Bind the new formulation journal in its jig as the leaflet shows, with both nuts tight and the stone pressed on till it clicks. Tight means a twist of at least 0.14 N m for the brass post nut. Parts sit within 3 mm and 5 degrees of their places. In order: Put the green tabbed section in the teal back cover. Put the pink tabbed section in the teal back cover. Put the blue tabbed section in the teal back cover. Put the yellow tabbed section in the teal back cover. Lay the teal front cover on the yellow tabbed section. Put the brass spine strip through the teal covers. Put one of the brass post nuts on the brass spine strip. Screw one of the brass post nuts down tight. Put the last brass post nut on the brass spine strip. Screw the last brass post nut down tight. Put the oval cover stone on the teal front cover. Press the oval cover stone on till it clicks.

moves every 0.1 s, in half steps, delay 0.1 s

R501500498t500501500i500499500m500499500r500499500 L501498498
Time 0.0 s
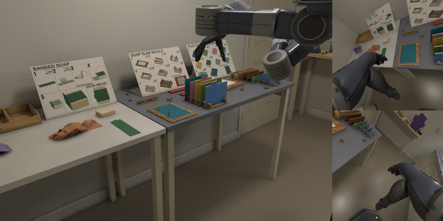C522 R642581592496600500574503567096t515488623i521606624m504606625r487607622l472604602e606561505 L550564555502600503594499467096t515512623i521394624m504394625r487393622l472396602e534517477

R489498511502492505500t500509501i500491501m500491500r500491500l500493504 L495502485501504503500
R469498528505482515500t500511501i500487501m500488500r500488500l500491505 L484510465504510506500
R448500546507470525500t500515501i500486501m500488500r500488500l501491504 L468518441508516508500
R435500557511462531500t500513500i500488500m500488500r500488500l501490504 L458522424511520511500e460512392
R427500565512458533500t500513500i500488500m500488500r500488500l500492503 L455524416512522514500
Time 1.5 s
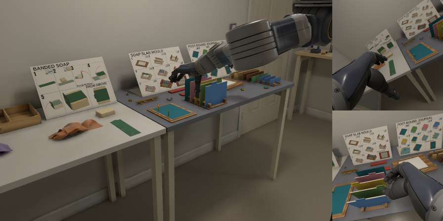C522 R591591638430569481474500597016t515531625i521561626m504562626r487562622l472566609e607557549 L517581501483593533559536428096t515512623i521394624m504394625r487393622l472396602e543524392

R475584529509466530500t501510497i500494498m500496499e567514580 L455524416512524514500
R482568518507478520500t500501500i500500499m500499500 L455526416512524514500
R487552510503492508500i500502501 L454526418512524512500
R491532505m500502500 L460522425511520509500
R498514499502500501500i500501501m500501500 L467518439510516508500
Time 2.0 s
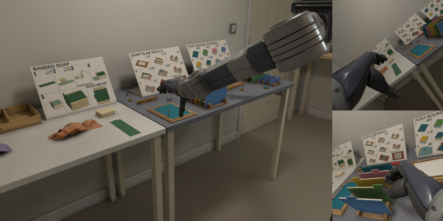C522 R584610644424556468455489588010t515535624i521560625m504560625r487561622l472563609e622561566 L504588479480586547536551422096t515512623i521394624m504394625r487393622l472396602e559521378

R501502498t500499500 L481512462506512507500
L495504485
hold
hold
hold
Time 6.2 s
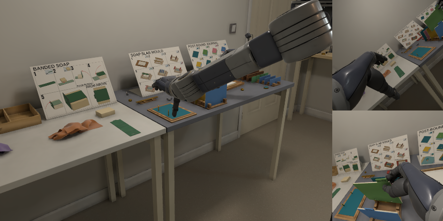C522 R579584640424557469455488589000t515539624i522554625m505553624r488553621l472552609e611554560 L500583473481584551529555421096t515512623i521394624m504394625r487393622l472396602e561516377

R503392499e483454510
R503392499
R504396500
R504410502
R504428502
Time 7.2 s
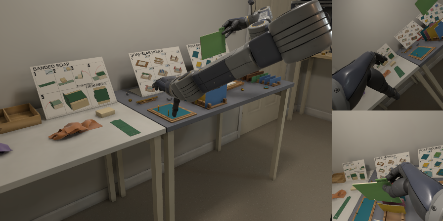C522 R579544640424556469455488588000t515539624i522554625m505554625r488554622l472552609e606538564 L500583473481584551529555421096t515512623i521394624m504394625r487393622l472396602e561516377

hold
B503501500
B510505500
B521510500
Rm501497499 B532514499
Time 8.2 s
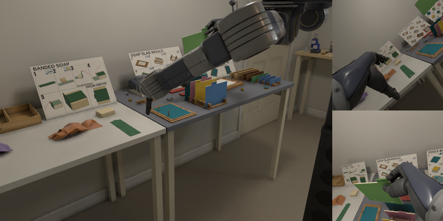C522 R553545647424556468455488588000t515539624i520554625m504554625r487552621l472552609e581538571 L474583480481584551529555421096t515512623i521394624m504394625r487393622l472396602e535516384

L510494498 B536516500
B528513500
B518508500
B508503500
hold
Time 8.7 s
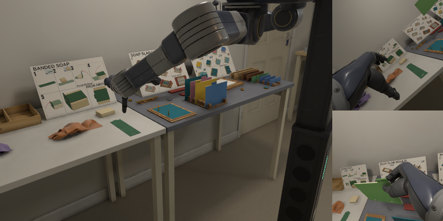C522 R534545652424557469455488589000t515539624i520554625m504554625r487552621l472552609e562538576 L455583485482584551529554421096t515512623i521394624m504394625r487393622l472396602e517516388

hold
hold
Rt502520491i500485493m500497499r500499500
hold
hold
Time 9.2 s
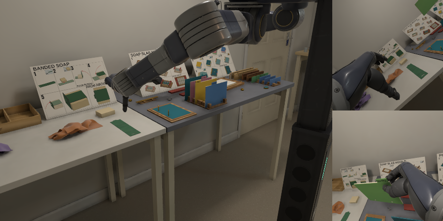C522 R536544652423556469455488589000t515539624i520554625m504554625r487553622l472552609e562538576 L456582485481584551529555421096t515512623i521394624m504394625r487393622l472396602e516516389

hold
hold
hold
R504500500
R502508501e502508501 L502508501e495508502
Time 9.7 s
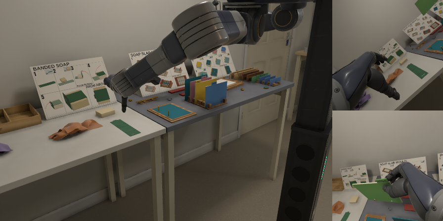C522 R535544652423556469455488589000t515539624i521553625m504554625r487553622l472552609e562538576 L456583485481584551529555421096t515512623i521394624m504394625r487393622l472396602e516516389

R500520500t502520492i499486494r501497499e500522500 L500522500e495522502
R502534501e500534500 L502534501e497536501
R503544499e500542500 L502544501e497546501
R504548500e501546498 L503548499e497550503
R504544500e500544500 L503544499e497546501
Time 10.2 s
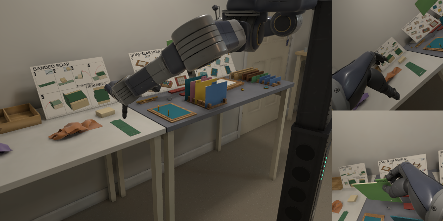C522 R535552652424556469455488588000t515539624i523553625m504554625r488553622l472552609e562545576 L455590485481584551529554421096t515512623i521394624m504394625r487393622l472396602e516524389

R503540499e500542500 L503540499e497542501
R503538499e500542500 L503538499e497540501
R503540499e500542500 L504538500e497540501
R504540500e500540500 L504538502e497540501
R504538500e502540501 L503538499e497540503
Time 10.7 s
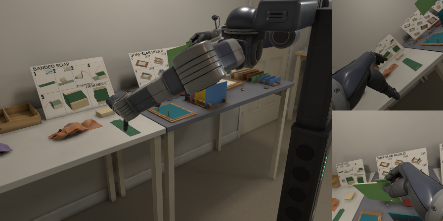C522 R535564652424556469455488589000t515538624i523553625m504554625r488553622l472552609e562557576 L456603485481584551529555421096t515512623i521394624m504394625r487393622l472396602e516536389

R503532499e502536501 L503534499e497536503
R503530499e499532502 L503530499e497532501
R503524499e498530504 L503522499e497528501
L502510501
R504500502
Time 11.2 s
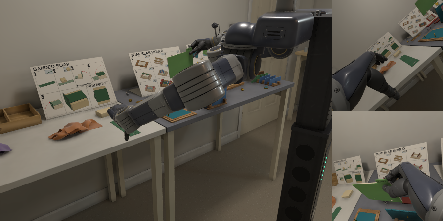C522 R535574652424556469455488589000t515538624i523553625m504554625r488553622l472552609e562567576 L456612485481584551529555421096t515512623i521394624m504394625r487393622l472396602e516545389

hold
hold
hold
R502486490490508504500 L505496524500504500500
R502474479477516508500 L510492550500508500500
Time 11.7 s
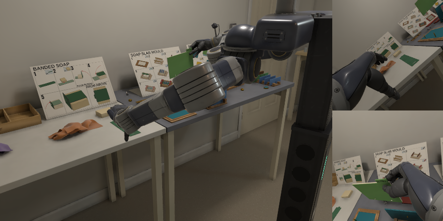C522 R535574652423556469455488589000t515538624i523553625m504554625r488553622l472552609e562567576 L456612485481584551529555421096t515512623i521394624m504394625r487393622l472396602e516546389

R499486465473520508500 L512488570500510500500
R496508451472520510500 L515484584500512500500
R494518446472520510500 L516482593500512500500
R496522446470522509500 L518482594499512502500
R497524445470522509500e476502432 L518482594499514502500
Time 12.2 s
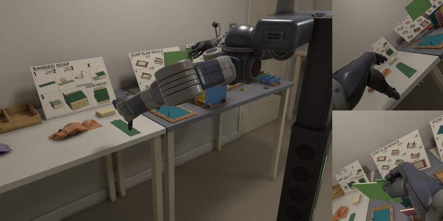C522 R533572642414542472472507596000t515538624i523553625m504554625r488553622l472552609e555567564 L459609505487584553521554419096t515512623i521394624m504394625r487393622l472396602e504545398

R497524445472520510500e478498428 L516482593500514500500
R496522446472520510500e481492430 L516484591500514500500
R498524447470520509500 L516484591500512500500
R496524446470520509500 L518482594500512500500
R496524446472520510500 L518482594500514500500
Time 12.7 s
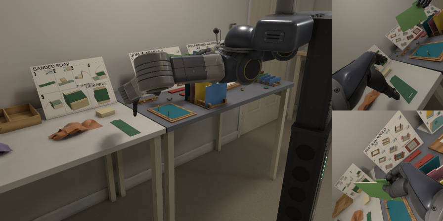C522 R531579627405527481491533594000t515538624i523553625m504554625r488553622l472552609e549566543 L463605531494585553510553416096t515512623i521394624m504394625r487393622l472396602e490543416

R496526446472520510500 L518482594499514502500
R495528448472520510500 L518482594501512503500
R495530448472520510500 L516484593502512501500
R496532451470520509500 L515484589500512500500
R498534454470522509500e511466437 L514486575500510500500
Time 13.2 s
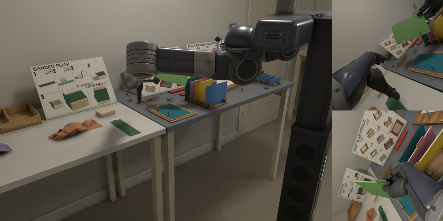C522 R529586613401514496504557582000t515538624i523553625m504553625r488553622l472552609e549562521 L467600558501585553499553415096t515512623i521394624m504394625r487393622l472396602e482539441

R497538455472522510500e512460440 L513488557500508500500
R496540457472520510500t503521492i497486494m500498500r500496498e514470451 L509492532
R497544460470520509500e512472460
R496546464470520509500e510470470
R497548466472522510500e512476477
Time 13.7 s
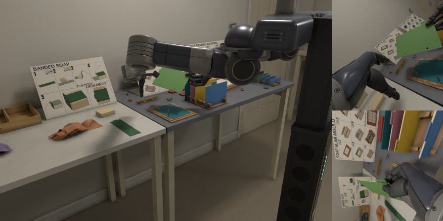C522 R528597602401506513513578561000t515538624i520553625m504553625r487552621l472552609e552553506 L469598571505585553494553415096t515512623i521394624m504394625r487393622l472396602e481538454

R498550473472522510500i500485493m500498498r500499500e505476487
R499552476470520509500
R499552476470520509500
R498552478473520508500
R498552478482514508500
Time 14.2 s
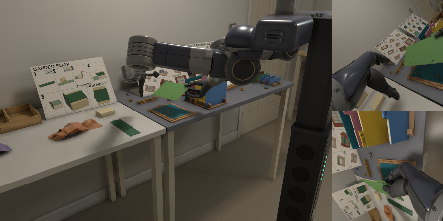C522 R527611595405503532515593534000t515538624i519553625m504553625r487552621l472552609e554547502 L469598571504585553494553415096t515512623i521394624m504394625r487393622l472396602e481538454

R500548478490508504500
R503530488
hold
hold
hold
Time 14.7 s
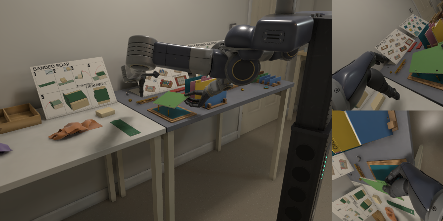C522 R526621591408503539514596524000t515538624i519552625m504553625r487552622l472552609e554550501 L469598571504585553494553415096t515512623i521394624m504394625r487393622l472396602e481538454

hold
hold
Rt503522491m500499500
R502498501
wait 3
R501510498500504506500
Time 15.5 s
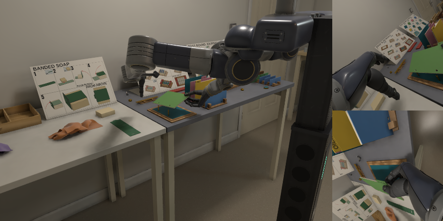C522 R526621591408503539514596524000t514538624i519552625m504554625r487552622l472552609e554550501 L469598571504585553494553415096t515512623i521394624m504394625r487393622l472396602e481538454

R501522498500508511500
R501526498500510511500
R500522500500508511500e512542487
R503514499e510530487
R504504500501502503500
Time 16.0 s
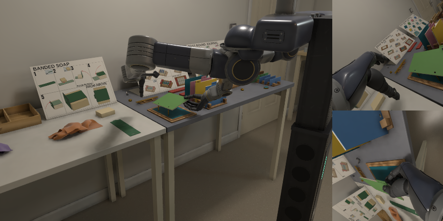C522 R525626591411496544508597524000t514538624i519552625m504554625r487552622l472552609e556557498 L469598571504585553494553415096t515512623i521394624m504394625r487393622l472396602e481538454

hold
hold
R503504499
R503508497499500502500
R503512497
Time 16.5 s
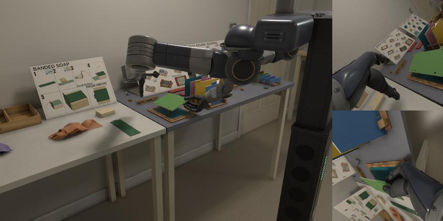C522 R525627591411495545507597524000t514538624i519552625m504554625r487552622l472552609e557559497 L469598571504585553494553415096t515512623i521394624m504394625r487393622l472396602e481538454

R503512499500500500500
R502510501505502489500
R500508500507502479500
R499506497508502475500
R500506500507504477500
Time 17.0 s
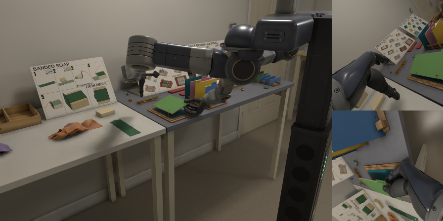C522 R525630591411501546515595526000t514538624i519553625m504554625r487552622l472552609e558559496 L469598571504585553494553415096t515512623i521394624m504394625r487393622l472396602e481538454

R500502500503502486500
hold
R502500501501500498500t502520492i501484493
hold
hold
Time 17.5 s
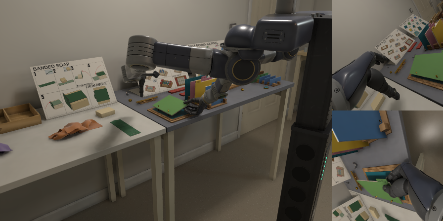C522 R525632591412510547526592529000t515538624i520553625m504554625r487551622l472552609e558555495 L469598571504585553494553415096t515512623i521394624m504394625r487393622l472396602e481538454

Rt499521491i496487494m501496497
hold
Re512524486
Ri498485494m500497499e531552467
Re539562462
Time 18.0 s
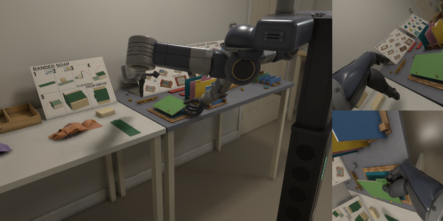C522 R525632591413510547526592529000t516539624i521554625m504553624r487551621l472552609e559557494 L469598571504585553494553415096t515512623i521394624m504394625r487393622l472396602e481538454

Re538558470
Re540558477
Re543560481
Re545562484
Re548562489
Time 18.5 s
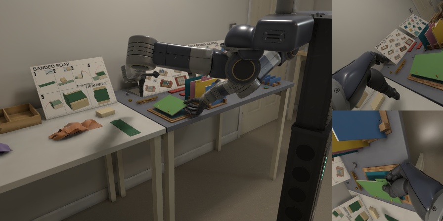C522 R525632590412510547526592529000t516538624i523553626m504552624r487551621l472552609e570574485 L469598571504585553494553415096t515512623i521394624m504394625r487393622l472396602e481538454

Re550562495
R502500501498500499500t500514495i497490496m500498499e539550501
R501502503491502496500t500503499i499498499m500499500r500499500e500510506
R501504503484504491500t500499500i500501500m500501500r500501500l500501500
R499504502478504485500t500498500i501502500m500503500r500503500l500503500
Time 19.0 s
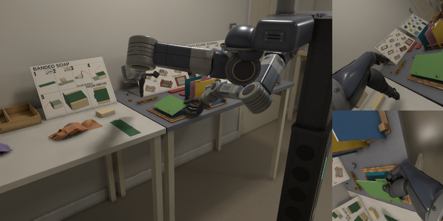C522 R525632591413513548528593526000t516538624i522554626m504553624r487551621l472552609e580586484 L469598571504585553494553415096t515512623i521394624m504394625r487393622l472396602e481538454

R497504501473504482500t500497500i501503500m500504500r500505500l500504500
R500504500469504481500t500496500i501506500m500505500r500507500l500506500
R502504501469506481500i500506500m500504501r500507500l501507500
R501504503471506481500t499499500i498504500m500503501r500505500l500507500
R504504500475504483500i498501499l500505500
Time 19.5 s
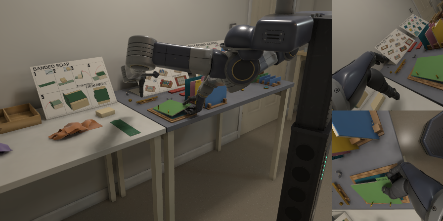C522 R525634591420539545544590500011t516533624i524560626m504558625r487558621l472558609e562567493 L469598571504585553494553415096t515512623i521394624m504394625r487393622l472396602e481538454

R515502495484502491500m500501500
R525500493i499499500m500501500
R531500487i499499500
R533500483
R538496481
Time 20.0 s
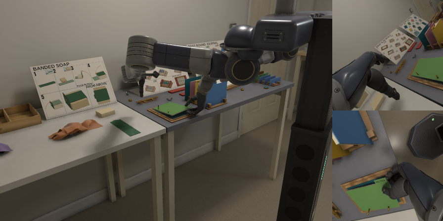C522 R529636589424550541550586488013t515533624i521562626m504561625r487561622l472563609e558561496 L469598571504585553494553415096t515512623i521394624m504394625r487393622l472396602e481538454

R535492482i500499500
R521494491
hold
hold
hold
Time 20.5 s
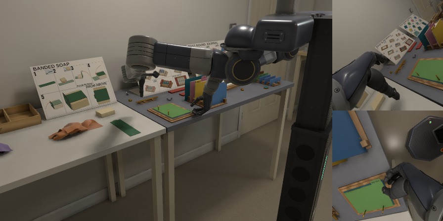C522 R535635586424550541550586489012t515533624i521560625m504561625r487561622l472563609e560561493 L469598571504585553494553415096t515512623i521394624m504394625r487393622l472396602e481538454

hold
R504474500509492499500 L499496476499498502500
R504446500519482497500 L495494448500494500500
R504422500528472496500 L492490425502490501500
R504406500532466496500 L492490410502488501500
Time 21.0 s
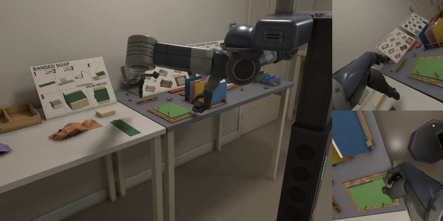C522 R535629586422548539552586498012t515533624i521560625m504561625r487561622l472563609e562560490 L468598565503585553496553415096t515512623i521394624m504394625r487393622l472396602e481537448

R505400504534466497500 L490492405500486500500
R506402511533466499500 L491492407500486500500
R515408528534464497500 L490492409500488500500
R524418547536464497500 L488492409500488500500
R533438568536464497500 L488492409500486500500
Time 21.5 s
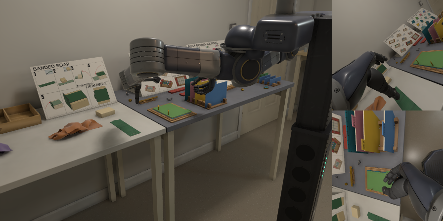C522 R536602588413541525548577541012t515533624i521560625m504561625r487561622l472563609e567562485 L464596540496584554506554416096t515512623i521394624m504394625r487393622l472396602e488536423

R541460584534464497500 L490490409500486500500
R544480592533466498500 L490490409500488500500
R547494595535464499500 L489492407500488500500
R547498595536464497500 L489492407500488500500
R548498593536466497500 L489490407500488500500
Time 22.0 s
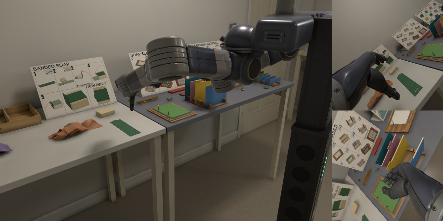C522 R546592610408539507530557577012t515533624i521560625m504561625r487561622l472563609e554577516 L460593514488584553517555418096t515512623i521394624m504394625r487393622l472396602e501533403

R548500593534466497500 L491490407500486500500
R548500593534466497500 L490492409498486499500
R547498595534466497500e539512635 L492494425498490499500
R547500595534466497500e549502628 L493494443500492500500
R545502594536466497500e560498618 L496496468
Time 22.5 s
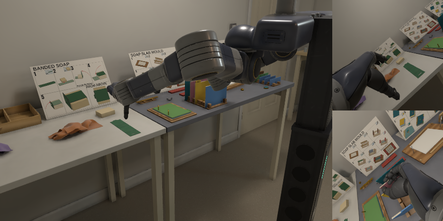C522 R559592635410543489501527596012t515533624i521560625m504561625r487561622l472563609e560586556 L456591489482584551527554421096t515512623i521394624m504394625r487393622l472396602e517529391

R546508593536466497500e569496606
R542524587534466497500e574496593
R536542575534468497500e575502574
R521556548529474497500e560510544
R508562518522480498500e538516518
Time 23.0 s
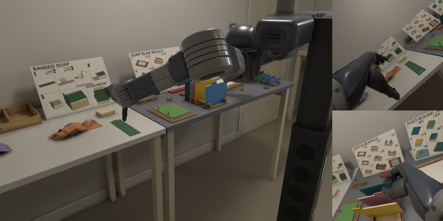C522 R571598658418552475468495595012t515533624i521560625m504561625r487561622l472563609e580586585 L455591485481584551529554421096t515512623i521394624m504394625r487393622l472396602e520528390

R499554502513488499500
R498540499
R500524500
hold
hold
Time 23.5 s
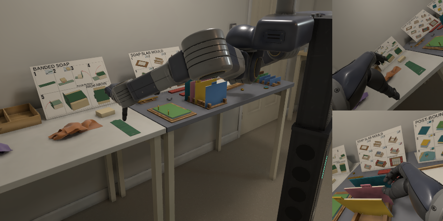C522 R572611661422555472458486590012t515533624i521560625m504561625r487561622l472563609e586590586 L455591485481584551529554421096t515512623i521394624m504394625r487393622l472396602e520528390

R501498498
hold
R494504493
R487510488502500501500
R486512488
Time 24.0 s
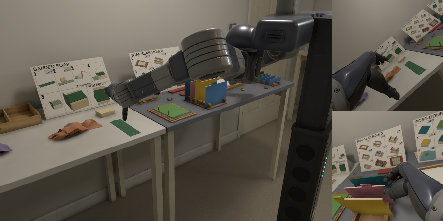C522 R570612660421556473459486590012t515533624i521560625m504561625r487561622l472563609e586590586 L455591485481584551529554421096t515512623i521394624m504394625r487393622l472396602e520528390

R486512488
R486512488
R486512488
R495508491
R500502496
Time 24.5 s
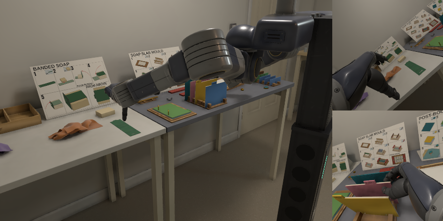C522 R566616657421556473459485590012t515533624i521560625m504561625r487561622l472563609e583593581 L455591485481584551529554421096t515512623i521394624m504394625r487393622l472396602e520528390

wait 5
R501500498
hold
hold
hold
Rt500505500i500495500m500495500r500495500l500495500 L506502526500504500500
L511504558500508500500
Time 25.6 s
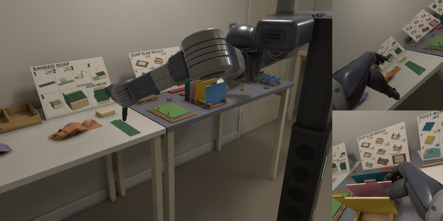C522 R566616656421556473459485590012t515534624i521560625m504561625r487561622l472563609e583593581 L455591486481584551528554421096t515512623i521394624m504394625r487393622l472396602e520528390

Ri500494500m500494500r500495500l500495500 L515506584500512500500
R502496501t500504500i500494500m500494500r500495500l501494500 L518506598500514500500
R502476501t500499500i500494500m500494500r500499500 L517506605500516500500
R503454499t501509497i499496498m500498499r501498499l500495500 L517506605500516500500
R503430499t502519493i499493496m500498497r501497499 L518508603500514500500
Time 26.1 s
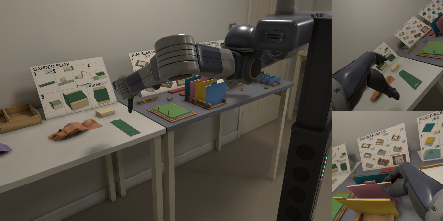C522 R566612657421556473459485590003t515535625i521553626m504553626r487555622l473554609e582593581 L460593511489584553518554418096t515512623i521394624m504394625r487393622l472396602e505532400

R503412499497500501500t504527489i499491495m500497497r501497499l500498500e482462517 L518508603499514502500
R503406497489506506500t503523490 L518506603499514502500
R502408496479514509500t503521491i499485494m501494497r500498499l501499499 L518506603500514500500
R496412488474518511500l501499499 L518508603500514500500
R490416476471520512500l500499500 L518508603500516500500
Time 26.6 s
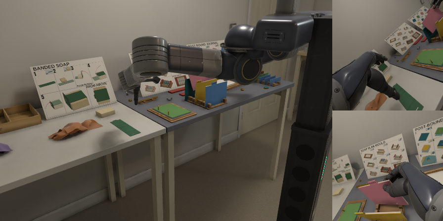C522 R566589656417549474466494594000t515540624i521555626m504554625r488553621l473551609e578584584 L464596541497585553506553416096t515512623i521394624m504394625r487393622l472396602e488535422

R480428459469520511500 L518508603500516500500
R471442445471520512500e445472456 L517506600502514501500
R464462431471518514500e443480440 L516504587502512501500
R458480424471518514500e444492421 L512504565499508502500
R456492419471520512500l501499499e449498408 L508502534499504502500
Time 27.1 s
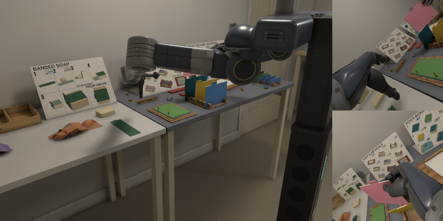C522 R557573643408532479485518597000t515540624i521555626m504554625r488553621l472551609e564576574 L469598568504585553495553415096t515512623i521394624m504394625r487393622l472396602e481538448

R456500419469520511500e452498396 L503498508
R454500416469518511500e461494391
R454500418471518512500e468490383
R455502421471520512500e478486374
R455502421469520511500e490482366
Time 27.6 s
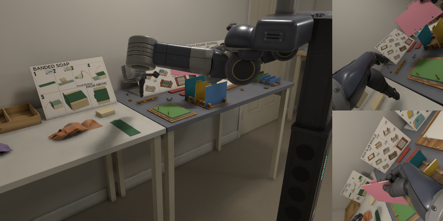C522 R544572621402517492500544590000t515540624i521555626m504554625r488553621l473550608e552575544 L469598570504585553493553415096t515512623i521394624m504394625r487393622l472396602e481538453

R456502419469518511500e503474363
R456504419472518510500
R457514422472520510500
R459530427471520512500
R465550438471520514500m500495498l500501500
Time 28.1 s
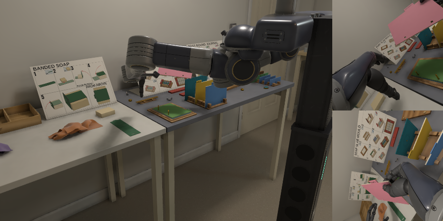C522 R531575600401506508510568573000t515540624i521555626m504554625r488553621l473550608e555568506 L469598570504585553493553415096t515512623i521394624m504394625r487393622l472396602e481538453

R474570453469520511500
R484582470469520511500
R493588484469520511500
R499590493469520511500
R502590496471520512500
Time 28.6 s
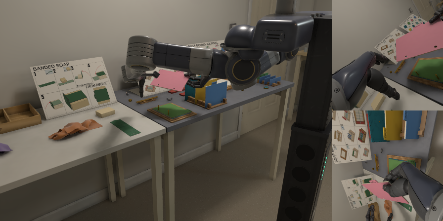C522 R525596591404500526513587548000t515540624i521555626m504554625r488553621l473551608e567565486 L469598570504585553494553415096t515512623i521394624m504394625r487393622l472396602e481538453

R502590496471520512500
R502586496472518510500
R503578499480514507500
R504564502488508504500
R504536502
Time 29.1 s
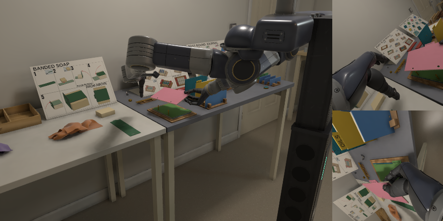C522 R525619591409499542510596525000t515540624i521555626m504554625r488553621l473551608e566568487 L469598570504585553494553415096t515512623i521394624m504394625r487393622l472396602e481538453

R504510500
R503500499
hold
R502498501500502500500
R501502498501508498500
